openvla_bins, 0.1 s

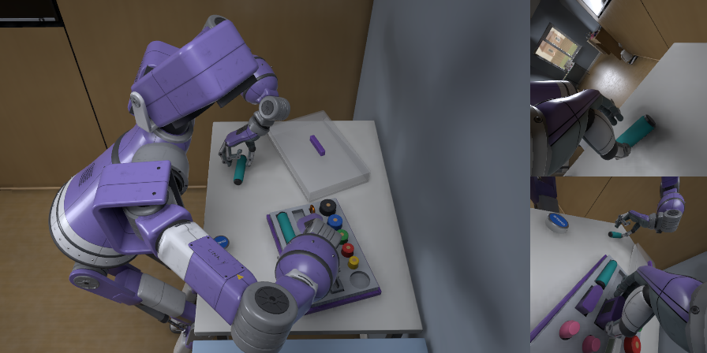R 125 178 1262, 25 59 77, -28 -72 64, 47, tips 15 15 125, 24 76 125, 6 78 125, -10 42 56. L -81 -45 1496, -3 83 56, 99 8 -7, 42, tips 15 -18 124, 24 -76 125, 7 -76 125, -10 -41 66. Base. Camera 1141, 0 -66 -75

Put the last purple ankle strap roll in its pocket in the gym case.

128 129 129 128 128 128 86 128 128 128 128 128 128 128 128 128 128 128 128 128 130 130 128 128 128 113 128 128 128 128 128 128 128 128 128 128 128 128 128 128 128
